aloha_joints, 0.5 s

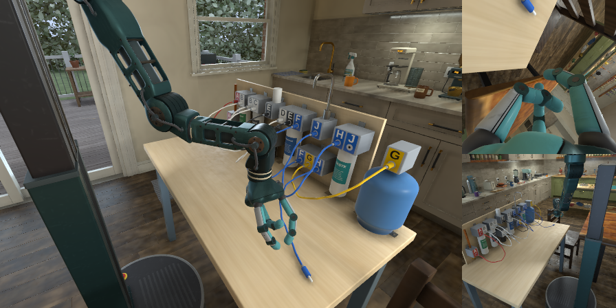R joints 57 24 67 -3 -88 39, 304 -471 148, -8 -69 -72, -7 -72 70, 27, tips 0 29 107, 16 9 152, -16 9 152. Torso joints 838. Base. Camera 7 -735 579, 47 75 -46, 85 -53 0
[0.988, 0.419, 1.163, -0.055, -1.535, 0.687, 0.18, 0.000, 0.029, 0.107, 0.016, 0.009, 0.152, -0.016, 0.009, 0.152, 0.838, 0.000, 0.000, 0.000]

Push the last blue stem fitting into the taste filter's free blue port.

[1.012, 0.431, 1.122, -0.049, -1.500, 0.711, 0.18, 0.000, 0.029, 0.107, 0.016, 0.010, 0.153, -0.016, 0.009, 0.152, 0.838, 0.000, 0.000, 0.000]
